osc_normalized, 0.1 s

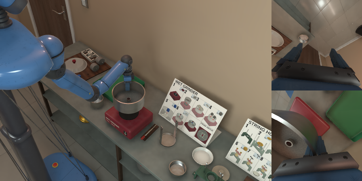R 570 -270 1021, -6 -5 -100, 73 68 -8, 11. L 334 663 1137, 13 24 -96, -50 85 15, 94. Base. Camera -480 -1097 2278, 59 42 -69, 59 -81 0

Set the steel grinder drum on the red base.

[0.002, 0.002, -0.056, 0.000, 0.000, 0.000, 1.00, 0.000, 0.000, 0.000, 0.000, 0.000, 0.000, -1.00, 0.000, 0.000, 0.000]
